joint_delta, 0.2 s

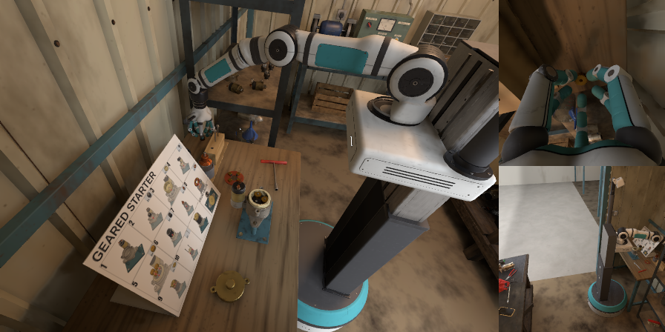R joints 13 86 42 0 52 52, 740 -162 816, 0 0 -100, 41 -91 0, 36, tips 0 -26 146, 25 -8 147, 15 21 147, -15 21 147, -25 -8 147. Torso joints 832. Camera 325 665 1498, 14 -70 -70, -96 -27 8

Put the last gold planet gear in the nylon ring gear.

R500524475500500500501t500500500i499500500m501500500r500500500l500500500
